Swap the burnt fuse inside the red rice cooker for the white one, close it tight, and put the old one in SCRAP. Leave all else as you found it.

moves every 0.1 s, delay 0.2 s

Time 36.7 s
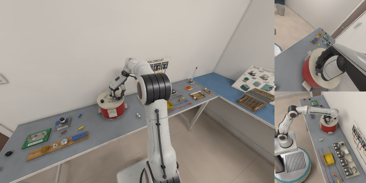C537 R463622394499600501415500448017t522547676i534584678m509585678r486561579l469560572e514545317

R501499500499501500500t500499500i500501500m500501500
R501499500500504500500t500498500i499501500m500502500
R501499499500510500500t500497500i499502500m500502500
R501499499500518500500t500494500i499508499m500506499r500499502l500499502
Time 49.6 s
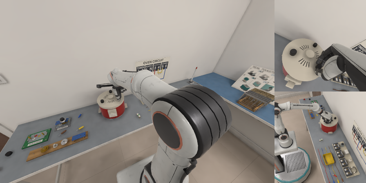C537 R462622394501600500472500596017t522548676i534585678m508585678r486560580l469559573e524531276

R502500500499479501500
R502500500499479501500
R501500500499478501500
R502500500499477501500
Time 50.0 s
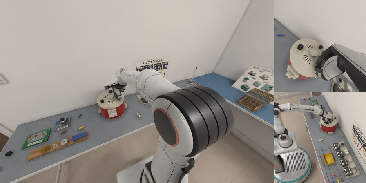C537 R462622394501600500443500582017t522548676i534585678m508585678r486560580l469559573e524531278

R502500500499475501500
R501500500499472502500t499515495i498492497r500502499
R501500500499469502500
R501500500499466501500
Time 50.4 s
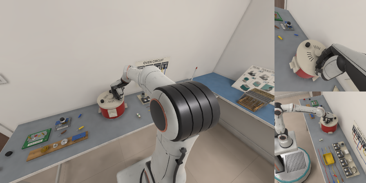C537 R463622394501600501420500560017t522548676i534585678m508585678r486560580l469559573e523532282

R501499501499464501500
R501499501498463501500
R501499501498462500500
R500499501498461500500
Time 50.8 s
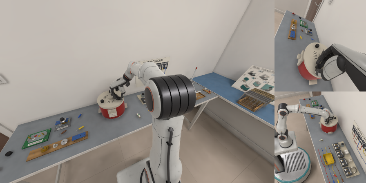C537 R463622394500600501401500514017t522547676i534585678m508585678r486561580l469559573e520534294

R500499501498462500500
R500499501498468500500
R500499501499476500500t499514496i499493498m500493497
R500499500499486500500t499506498i499497499m500497499
